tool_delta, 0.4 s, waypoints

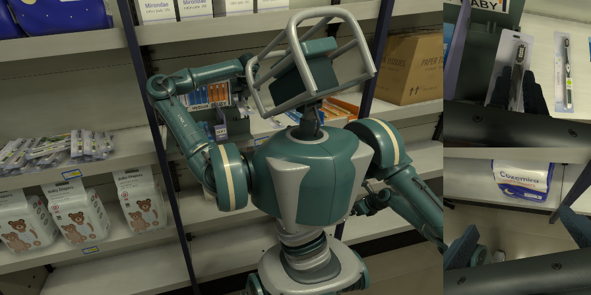R 501 803 787, -34 77 55, 85 0 52, 110. L 62 297 956, -6 74 67, 100 0 10, 17. Base. Camera 1595, -5 48 88, 100 9 0

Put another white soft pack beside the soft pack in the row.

R500500500 L531569562507499493497 B500500500
